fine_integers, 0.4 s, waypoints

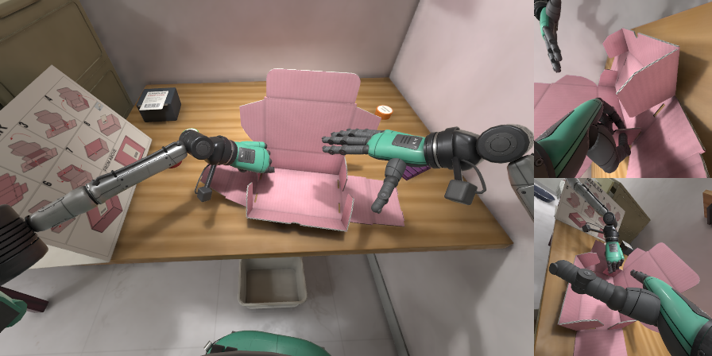R 463 -135 147, 14 20 -97, 45 86 24, 96, tips 122 13 44, 27 140 101, 4 154 102, -18 145 98, -39 123 85. L 546 101 39, 54 -4 -84, -1 100 -6, 0, tips 16 -37 106, 19 -50 108, 7 -45 62, -11 -43 56, -22 -42 51. Base. Head 8 45. Camera 117 12 528, 63 10 -77, 15 -99 -1
46335,-13482,14693,7339,29388,3529,9600,12243,1326,4419,2665,13999,10130,412,15383,10200,-1787,14460,9764,-3950,12312,8534,54598,10090,3869,-373,25729,-708,0,1645,-3657,10624,1940,-5011,10801,670,-4480,6249,-1056,-4288,5593,-2202,-4184,5075,0,0,0,1479,7884

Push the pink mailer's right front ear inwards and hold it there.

44357,-13776,7693,3515,28998,7643,9600,12243,1321,4412,2707,14270,9769,402,15379,10207,-1759,14451,9773,-3946,12324,8536,54636,10199,3510,-374,25835,-639,0,2137,-5770,9422,2538,-2878,8655,668,-4472,6280,-1078,-4312,5572,-2141,-4143,5120,2,-17,-7,1463,7873
